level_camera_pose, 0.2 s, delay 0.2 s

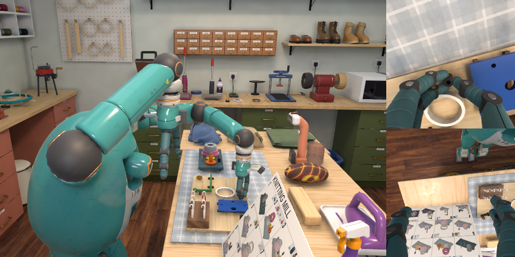R -59 322 741, 0 100 0, 9 0 100, 126, tips 0 -75 146, 12 74 147, -12 74 147. L 195 620 1093, 0 100 -1, -38 -1 -93, 4, tips 0 10 145, 12 -12 146, -12 -9 147. Base. Camera 1540, 0 30 95, 100 -1 0
R485580435500600500509500600126t500500500i500500500m500500500 L549655523500600499462499407004t500500500i500500500m500500500 B500500500

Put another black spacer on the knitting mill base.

R485581435 L548649526500600499462499407000t500490496i500507497m500507497
